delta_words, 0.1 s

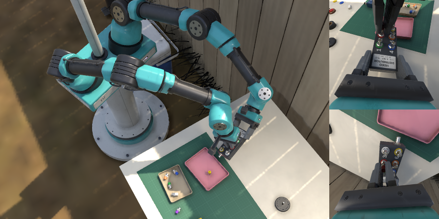R 129 1466 603, 24 96 -14, -87 28 41, 10. L 178 1503 664, -48 47 -74, -70 29 65, 60. Camera 1585, -9 88 46, 100 10 0

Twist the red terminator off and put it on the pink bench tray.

R up 1 tipaway 1 cw 2 tipright 1 close 10 L up 1 tipaway 0 close 10
